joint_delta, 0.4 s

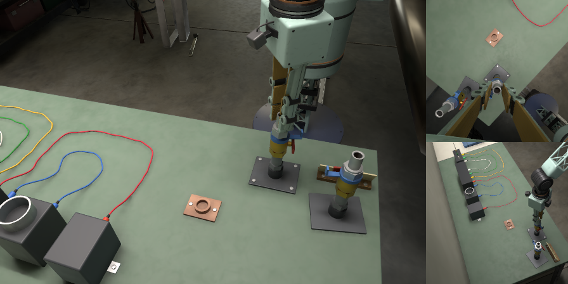R joints 0 39 95 0 47 -124, 845 -3 205, 0 0 -100, -83 -56 0, 32. Torso joints 144. Base. Camera 1398 53 680, -65 -26 -71, -32 95 -6

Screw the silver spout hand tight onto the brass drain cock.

R500500500500500287468
